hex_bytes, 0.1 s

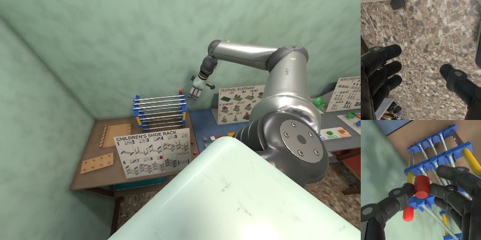R 87 532 638, -28 96 7, -26 0 -97, 15, tips 0 -16 145, 23 28 145, 0 17 143, -23 24 146. L -77 1091 -469, 2 91 -41, 25 39 88, 50, tips 0 34 145, 23 -33 147, 0 -33 147, -23 -33 147. Base. Head -41 52. Camera 1615, 0 78 62, 100 0 0

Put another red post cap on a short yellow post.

79887F6F485B7F491CFFF8008008008008008008008008008008008008008008008008008009A9800800800800800800800800800800800800800800800800800
